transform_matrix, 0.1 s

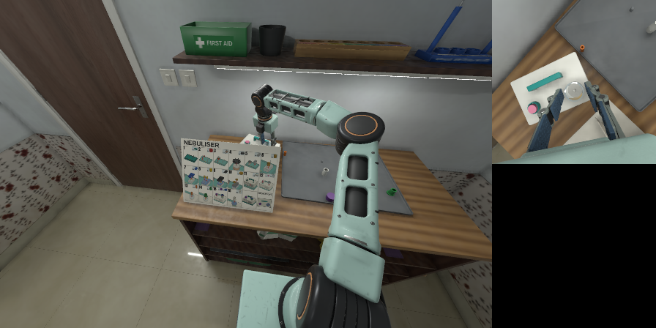R 678 123 153, 23 -15 -96, -53 -85 0, 52. Base. Camera 0 146 689, 69 9 -72, 13 -99 0
matrix: 0.816 -0.529 0.234 0.678 -0.508 -0.849 -0.147 0.123 0.276 0.001 -0.961 0.153; gripper: 0.052
base: 0.000 0.000 0.000

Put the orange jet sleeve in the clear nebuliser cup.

matrix: 0.824 -0.514 0.236 0.679 -0.494 -0.858 -0.143 0.114 0.276 0.001 -0.961 0.173
